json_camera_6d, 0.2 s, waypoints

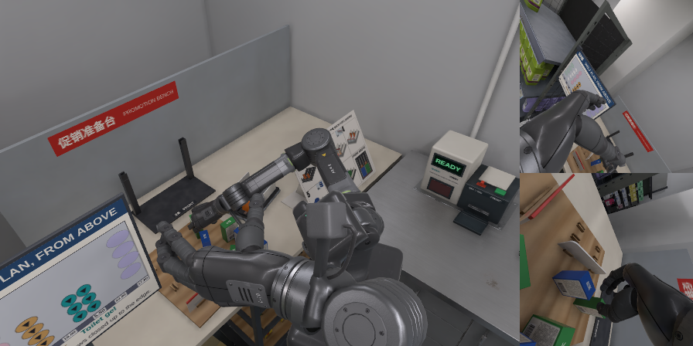R -203 185 1331, -23 30 92, -86 37 -34, 21, tips 15 29 125, 23 65 125, 6 65 125, -10 40 66, -22 39 60. L -58 53 453, -26 -47 85, 94 -31 12, 96, tips 15 12 123, 21 -106 124, 4 -106 125, -13 -107 122, -28 -104 102. Base. Camera 1999, -6 -76 -65
{"right": {"position": [-0.203, 0.185, 1.331], "rotation": [0.448, 0.877, -0.175, -0.863, 0.373, -0.340], "gripper": 0.021, "thumb": [0.015, 0.029, 0.125], "index": [0.023, 0.065, 0.125], "middle": [0.006, 0.065, 0.125], "ring": [-0.010, 0.040, 0.066], "little": [-0.022, 0.039, 0.060]}, "left": {"position": [-0.058, 0.053, 0.453], "rotation": [-0.211, -0.827, -0.521, 0.942, -0.315, 0.119], "gripper": 0.096, "thumb": [0.015, 0.012, 0.123], "index": [0.021, -0.106, 0.124], "middle": [0.004, -0.106, 0.125], "ring": [-0.013, -0.107, 0.122], "little": [-0.028, -0.104, 0.102]}, "base": [0.000, 0.000, 0.000]}

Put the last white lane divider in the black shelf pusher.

{"right": {"position": [-0.241, 0.217, 1.310], "rotation": [0.568, 0.816, -0.108, -0.754, 0.464, -0.465], "gripper": 0.021, "thumb": [0.015, 0.028, 0.124], "index": [0.023, 0.065, 0.125], "middle": [0.006, 0.065, 0.125], "ring": [-0.010, 0.040, 0.066], "little": [-0.021, 0.039, 0.060]}, "left": {"position": [-0.058, 0.053, 0.453], "rotation": [-0.211, -0.828, -0.520, 0.942, -0.314, 0.118], "gripper": 0.096, "thumb": [0.015, 0.012, 0.123], "index": [0.021, -0.106, 0.124], "middle": [0.004, -0.106, 0.125], "ring": [-0.013, -0.107, 0.122], "little": [-0.028, -0.104, 0.102]}, "base": [0.000, 0.000, 0.000]}
